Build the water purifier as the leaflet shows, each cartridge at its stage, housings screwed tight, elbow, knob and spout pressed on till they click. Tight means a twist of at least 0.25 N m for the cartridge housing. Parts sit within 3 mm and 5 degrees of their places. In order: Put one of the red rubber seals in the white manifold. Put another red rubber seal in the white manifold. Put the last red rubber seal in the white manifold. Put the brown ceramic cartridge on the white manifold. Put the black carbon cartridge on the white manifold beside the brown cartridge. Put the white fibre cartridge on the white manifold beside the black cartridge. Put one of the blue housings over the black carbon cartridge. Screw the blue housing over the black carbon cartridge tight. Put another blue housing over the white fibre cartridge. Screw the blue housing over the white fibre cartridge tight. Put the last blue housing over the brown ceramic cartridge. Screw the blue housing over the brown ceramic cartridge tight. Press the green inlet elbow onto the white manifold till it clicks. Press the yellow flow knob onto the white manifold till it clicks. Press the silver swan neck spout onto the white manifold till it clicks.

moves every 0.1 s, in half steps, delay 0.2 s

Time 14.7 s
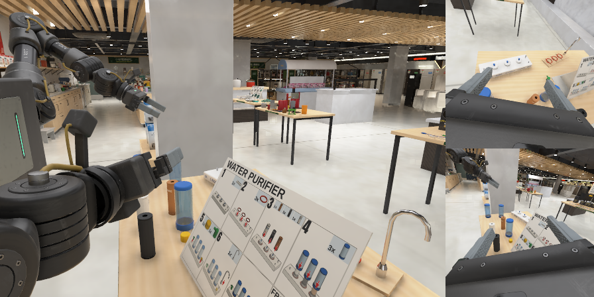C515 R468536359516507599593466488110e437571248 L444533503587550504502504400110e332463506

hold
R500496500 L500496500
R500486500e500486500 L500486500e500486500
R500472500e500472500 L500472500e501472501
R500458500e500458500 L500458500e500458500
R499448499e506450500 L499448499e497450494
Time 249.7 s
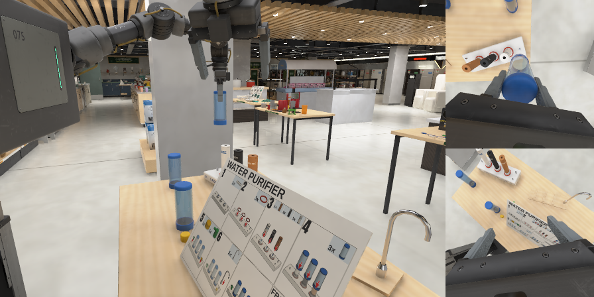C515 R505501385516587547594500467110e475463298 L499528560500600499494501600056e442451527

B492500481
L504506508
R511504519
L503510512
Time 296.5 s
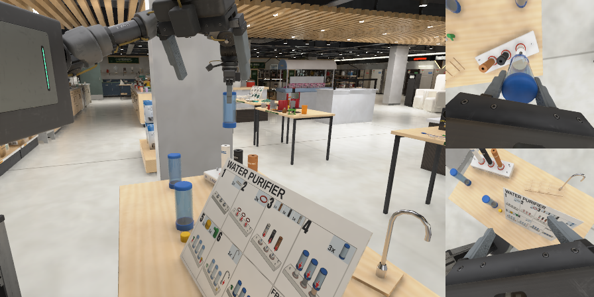C515 R495501371521587545591500458110e458464287 L507528545500600499505501600056e448451518

hold
hold
hold
B503500507
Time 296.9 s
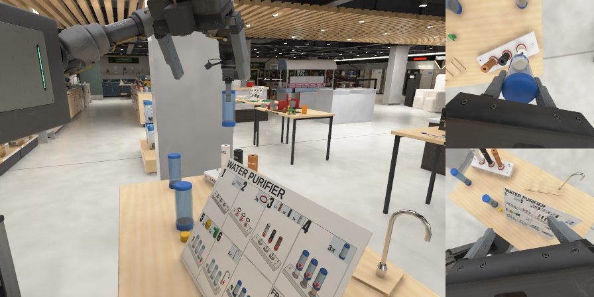C515 R495501369522586546590500457110e458464287 L507527543500600500505500600056e448450518

B509500523
B516501539
R507502511 L504506508 B519501544
B516500536
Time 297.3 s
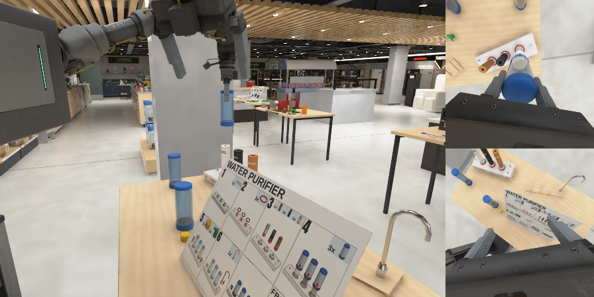C515 R496500372521586546592500460110e463464290 L503526547500600500502500600056e446451520

R502500504 B509500519
L494492492
L493484484
hold
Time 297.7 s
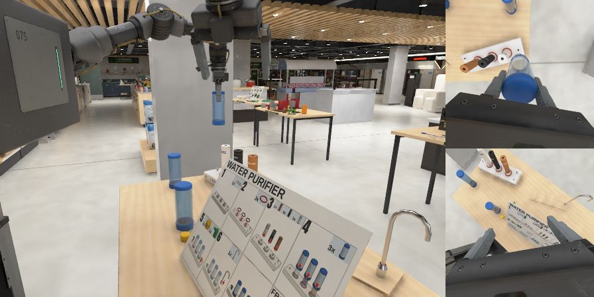C515 R507501390515587547595500470110e480464301 L495529564500600499492501600056e439450529

R500500497
hold
hold
hold
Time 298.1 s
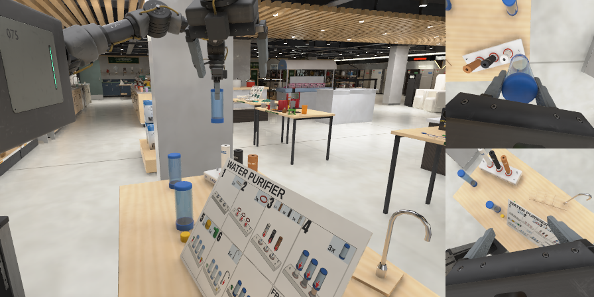C515 R505500386516586548595500469110e479464301 L494526560500600500492500600056e440450528

hold
hold
hold
B502500503
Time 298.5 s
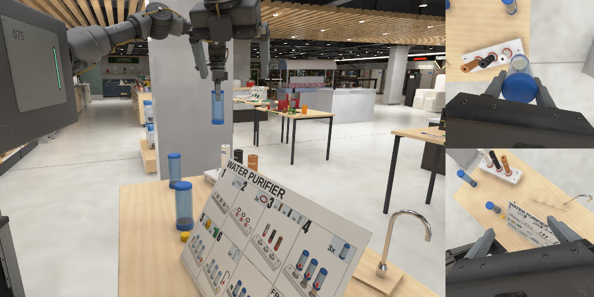C515 R505501388515586548595500470110e479464301 L495527562500600499492500600056e440451528

B511500516
B522501533
R504502504 L501502504 B529501545
R508504509 B528501542
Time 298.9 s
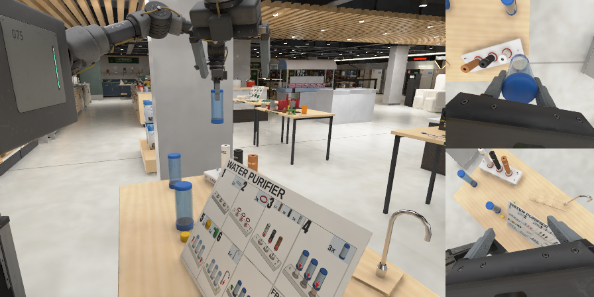C515 R506500389515586548596500471110e482464303 L493527563500600500490500600056e439451529

B519500527
hold
R486492485 L490488487
hold
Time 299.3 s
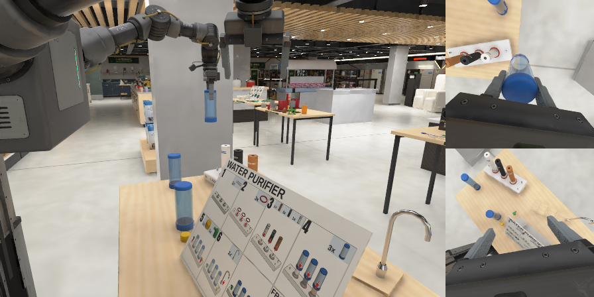C515 R519501409509587549598500482110e503464318 L486528580500600499479501598056e434450539

hold
L502502503
hold
hold
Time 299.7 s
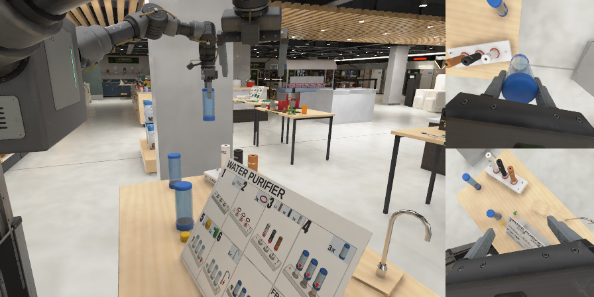C515 R516500406510586550598499482110e503463318 L483526578501600500479500598056e434450539

R499500498
hold
hold
hold
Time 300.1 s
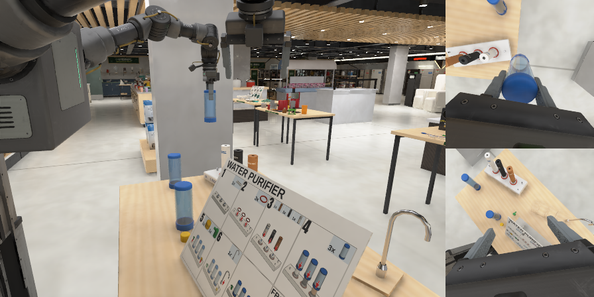C515 R518501408509587549598500482110e503464318 L485528580500600499479501598056e434451539

B494500490
B483500473
L498498497 B473501457
R486494486 L490488488 B470501453
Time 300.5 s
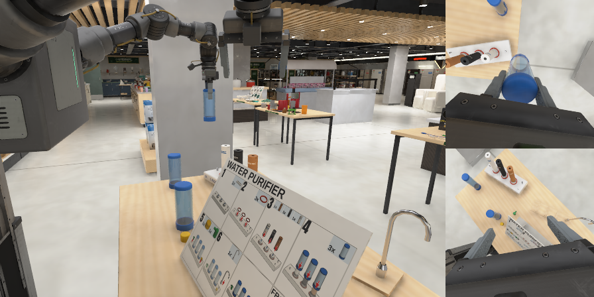C515 R517501407509586549598500481110e502464317 L485527578500600500479500598056e434451538

R486492483 L490484485 B476501462
B488500481
R511504511
L513518518
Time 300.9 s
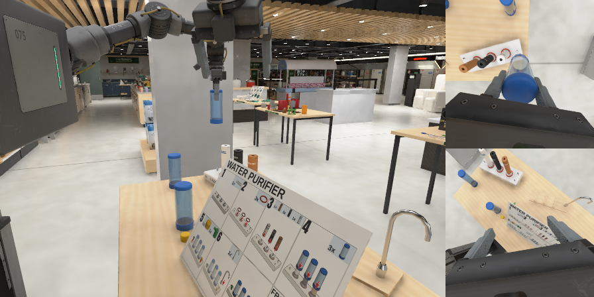C515 R504500387516586548595500470110e480464301 L493526561500600500491500600056e440451528

hold
hold
L489486489
hold
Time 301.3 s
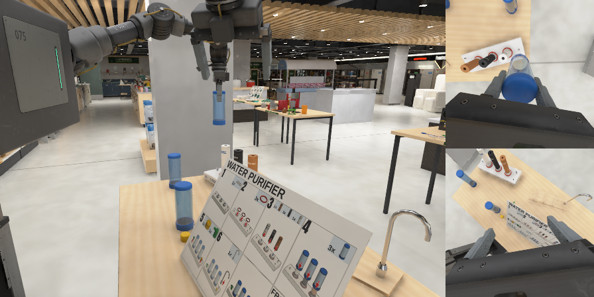C515 R507501388515587548595500469110e479464300 L496529563499600499492501600056e440451528

hold
hold
hold
hold
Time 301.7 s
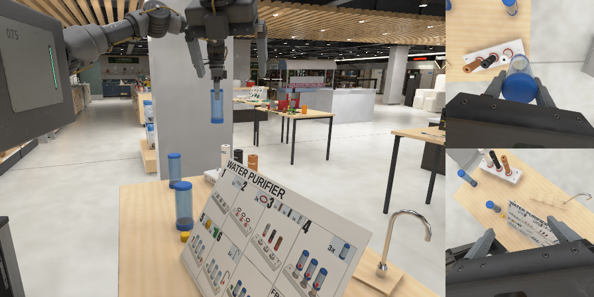C515 R504500386516586548595500469110e479464300 L494526561500600500492500600056e440450528

B498500495
B491500480
R497498494 L500496494 B484501463
L500496494 B481501453
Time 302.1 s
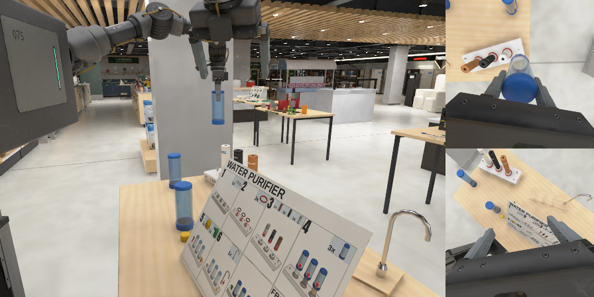C515 R505501387516586548595500469110e479464300 L495528562500600499492501600056e440451528

R494498492 B483501458
B489500475
hold
R507502513 L503506510
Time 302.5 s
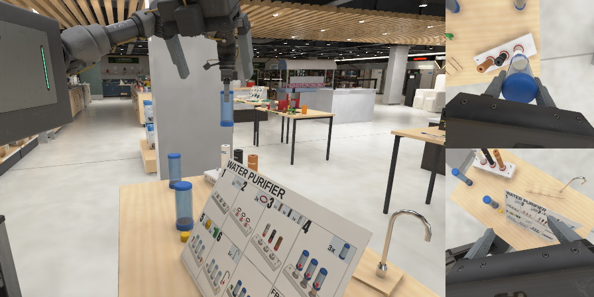C515 R495500370521586546591500458110e460464288 L506527545500600500504500600056e447451518

hold
hold
hold
hold
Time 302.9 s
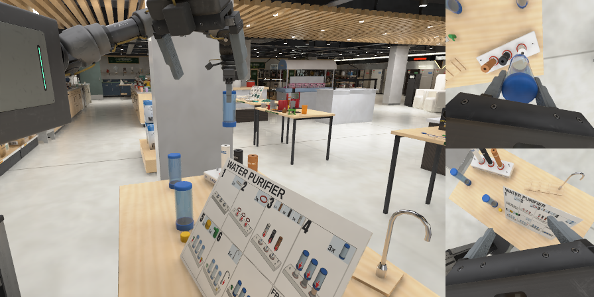C515 R495501369522586545590500457110e457464286 L507528543500600499505501600056e448450517

hold
hold
hold
hold
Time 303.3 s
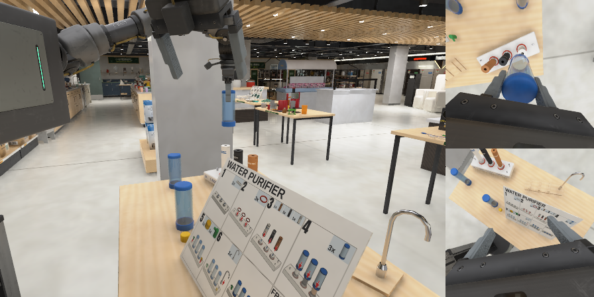C515 R494500368522586546590500457110e457464287 L506527542500600500505500600056e448450517

B501500502
B505500513
B512500530
L502502504 B518501543
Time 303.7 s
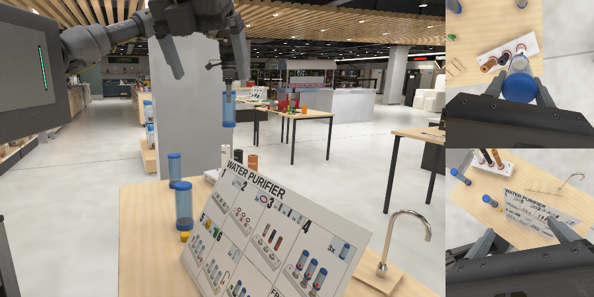C515 R495501369522586545590500457110e458464287 L507527544500600500505501600056e448451517

R507502511 B519501545
R506502511 L502506510 B514500533
L497498500
R490496487 L494490489
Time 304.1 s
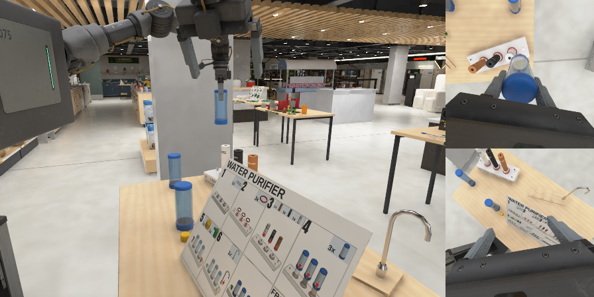C515 R503501383517586548594500467110e475464298 L497527558500600500494500600056e441450526

hold
hold
L503500500
hold
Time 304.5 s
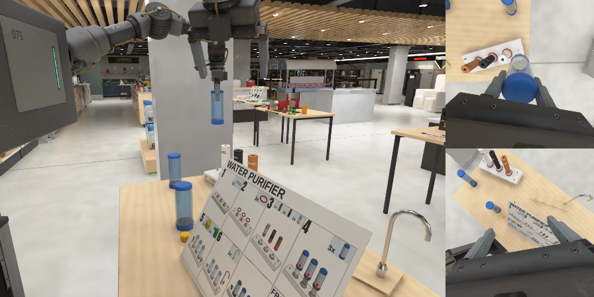C515 R505500387516586548595500470110e479464301 L494527561500600500492500600056e439451528

hold
hold
hold
hold
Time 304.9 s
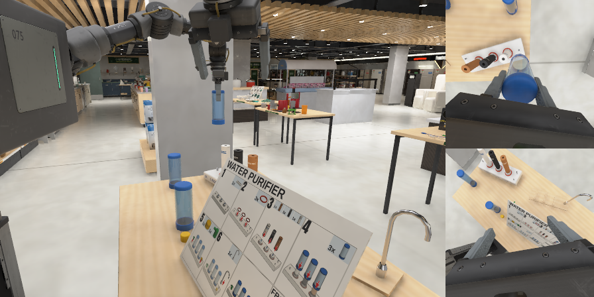C515 R506501388515587548595500469110e479464300 L495528562500600499492501600056e440450528

hold
B497500493
B490500477
L499498499 B484501460
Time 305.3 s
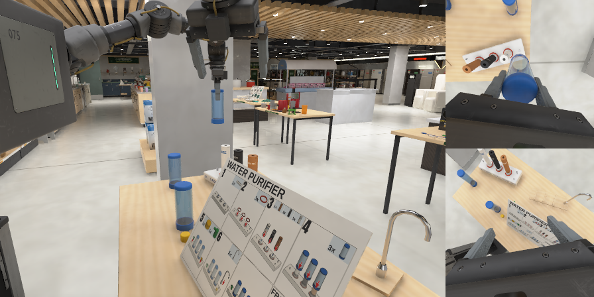C515 R505501386516586548595500469110e479464300 L495527561500600500492500600056e440450528

R491496489 B481501452
L495488488 B484501459
L498494493 B490500478
R505502507
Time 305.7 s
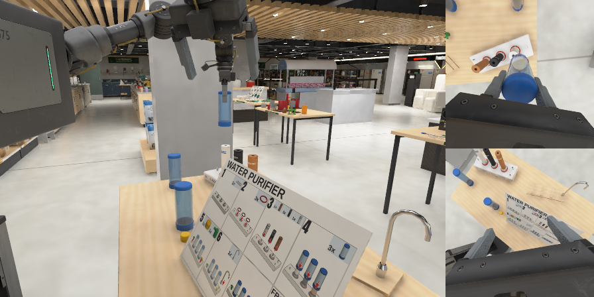C515 R498501375520587546592500461110e464464290 L504528549500600499501501600056e446451520

R511504519 L505512516
hold
L499500502
hold
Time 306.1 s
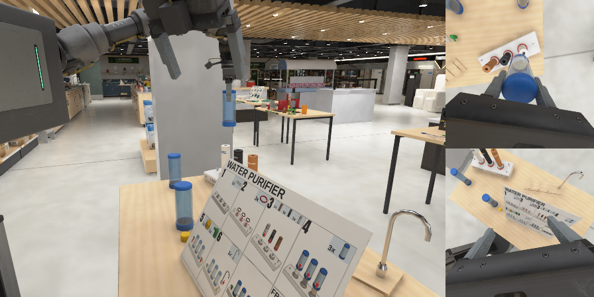C515 R494501368522586546590500457110e457464286 L507527542500600500505500600056e448450517

hold
hold
hold
hold
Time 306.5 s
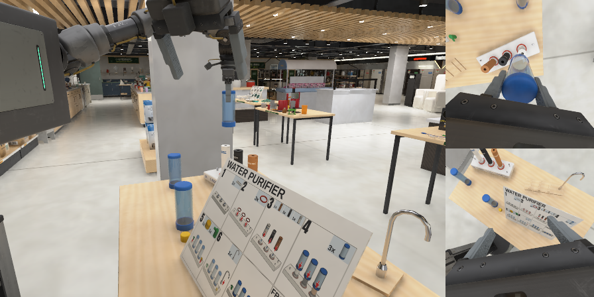C515 R494501368522586546590500457110e457464287 L506527542500600500505500600056e448450517

hold
B501500503
B507500515
B514500533
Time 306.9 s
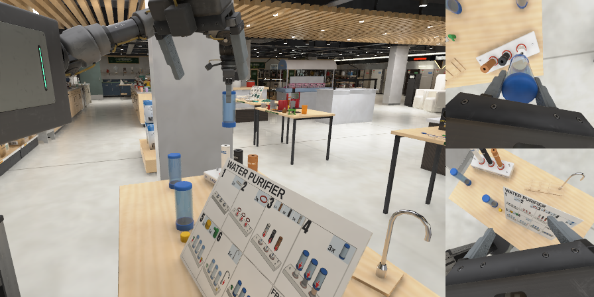C515 R495501370521586545590500457110e457464287 L507528544500600499505501600056e448450517

R506502505 L503504505 B518501545
R508504512 L504508511 B518501545
B513500531
L496496499
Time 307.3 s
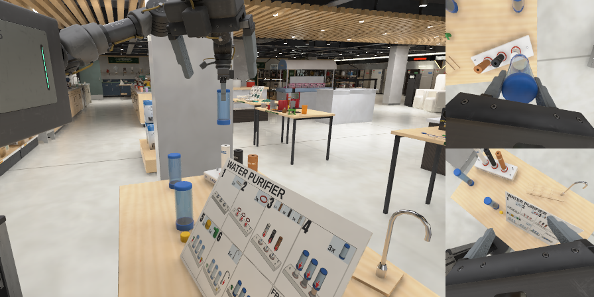C515 R501501378518586547593500464110e470464294 L500526553500600500497500600056e443450524

R490494484 L494488486
hold
R497498489
hold
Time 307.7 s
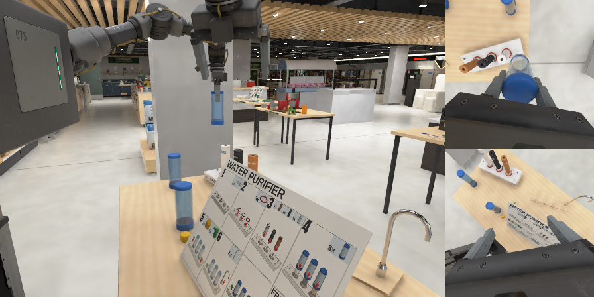C515 R505501389515587548595500470110e479464301 L494528563500600499491501600056e439450528

hold
hold
hold
hold
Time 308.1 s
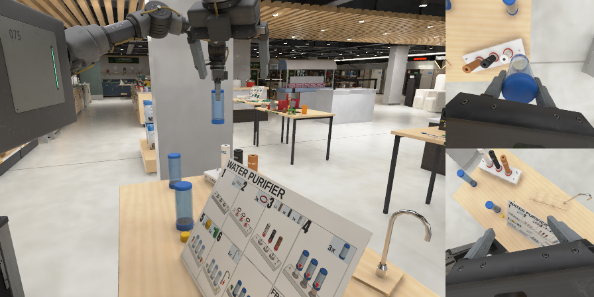C515 R505501387515586548595500469110e479464300 L495527561500600500492500600056e439450528

hold
hold
B496500490
B489500474
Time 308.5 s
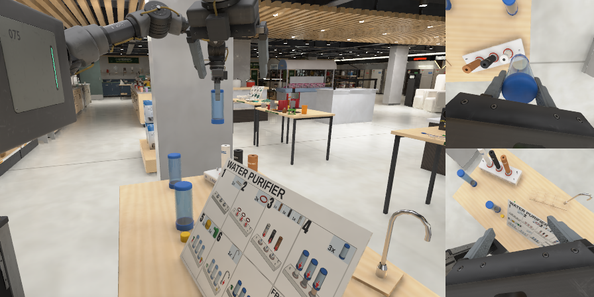C515 R505501386516586548595500469110e479464300 L494527560500600500492500600056e439450528

L497496497 B482501459
R491496489 L494490489 B481501454
R491496486 B485501462
B492500481
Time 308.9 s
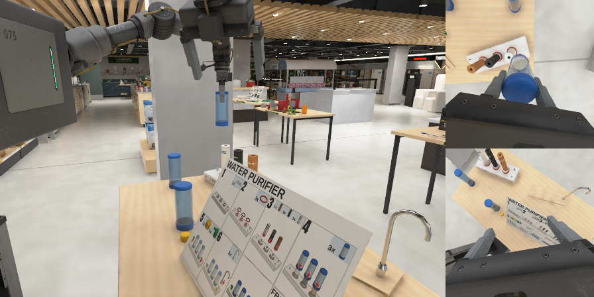C515 R501501380518587546593500464110e469464294 L501528554500600499498501600056e443451523

L507506508
R512504517 L507512518
hold
R497498500
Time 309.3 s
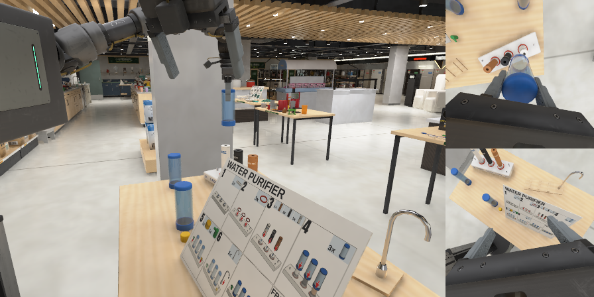C515 R493500367522586546590500457110e457464286 L507526541500600500505500600056e448450517

hold
hold
hold
L503504502
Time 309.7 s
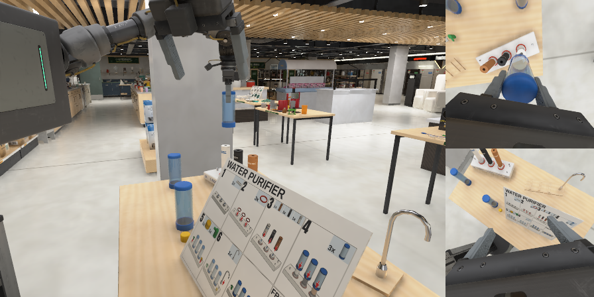C515 R494501369521586545590500457110e458464287 L506527544500600499505501600056e447451517

hold
hold
B502500505
B508500519
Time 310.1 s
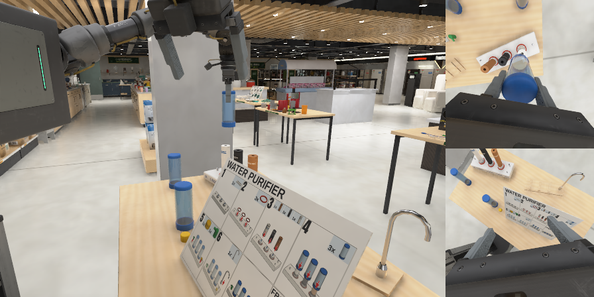C515 R495501369521586545590500457110e457464287 L507528543500600500505500600056e447450517

L500498500 B515500536
R507502508 L504504508 B519501546
B518501543
B511500527
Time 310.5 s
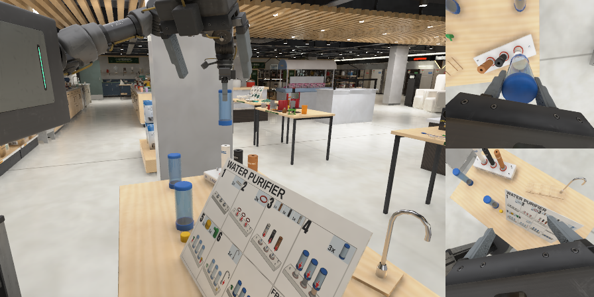C515 R498500374520586547592500462110e466464291 L501526549500600500500500600056e445450521

L496496496
R487494484 L492486486
hold
R499500490
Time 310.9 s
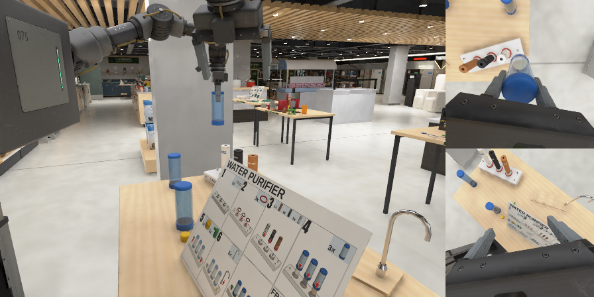C515 R506501390515587547595500470110e480464302 L494529564500600499491501600056e438451528

hold
hold
hold
hold
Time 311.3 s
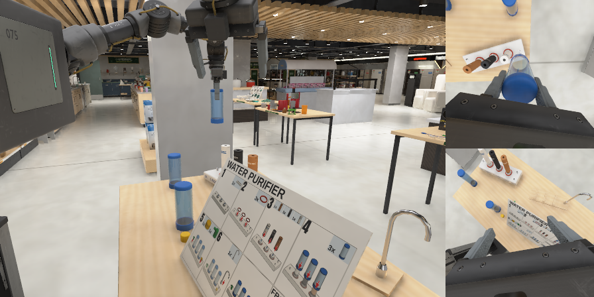C515 R505501386516586548595500469110e479464300 L494527560500600500492500600056e439450528

hold
hold
B501500502
B509500513
